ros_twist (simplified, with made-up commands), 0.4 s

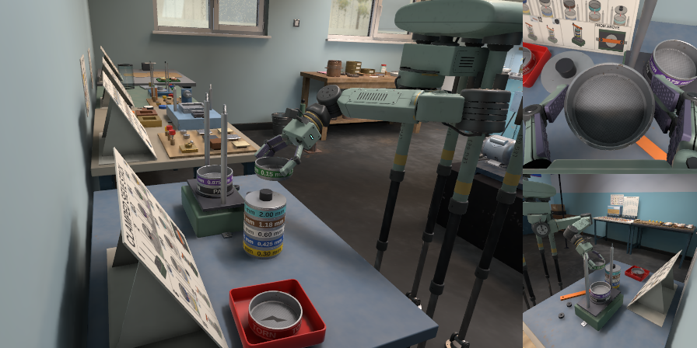R 735 51 197, 76 13 -64, 17 -99 0, 100. Base. Camera 1114 874 525, -36 -86 -37, -93 37 5

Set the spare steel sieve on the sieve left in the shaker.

twist: {linear: {x: 0.090, y: -0.216, z: -0.001}, angular: {x: 0.01, y: 0.01, z: -0.29}}
gripper: {position: 0.096}
cmd_vel: {linear: {x: 0.000, y: 0.000}, angular: {z: 0.000}}
